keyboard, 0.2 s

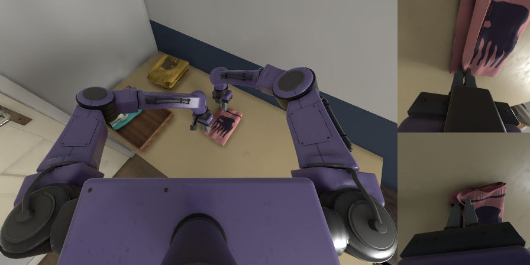R 148 654 453, 24 96 -17, 78 -29 -55, 11. L 44 652 313, 25 95 -17, 79 -30 -54, 9. Base. Head 0 66. Camera 1485, 0 91 41, 100 0 0

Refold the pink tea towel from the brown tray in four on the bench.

R> d1 f4 x5 L> f5 x4
